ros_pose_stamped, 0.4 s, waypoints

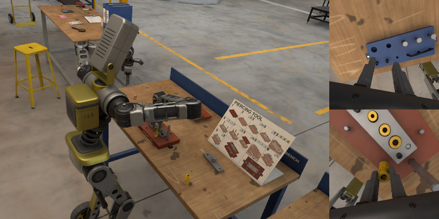R 331 -82 93, 1 0 -100, 85 -52 1, 21. L 375 360 191, 0 0 -100, -50 -86 0, 33. Base. Camera -464 -1156 1032, 53 68 -51, 82 -56 10
right_pose: {position: {x: 0.3306, y: -0.0823, z: 0.0928}, orientation: {x: 0.872, y: 0.489, z: 0.006, w: 0.001}}
right_gripper: {position: 0.0209}
left_pose: {position: {x: 0.3754, y: 0.3596, z: 0.1908}, orientation: {x: 0.966, y: -0.260, z: 0.002, w: 0.001}}
left_gripper: {position: 0.0330}
base: {forward: 0.0000, left: 0.0000, turn_left: 0.000}

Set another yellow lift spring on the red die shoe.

right_pose: {position: {x: 0.3306, y: -0.0823, z: 0.0828}, orientation: {x: 0.872, y: 0.489, z: 0.006, w: 0.001}}
right_gripper: {position: 0.0014}
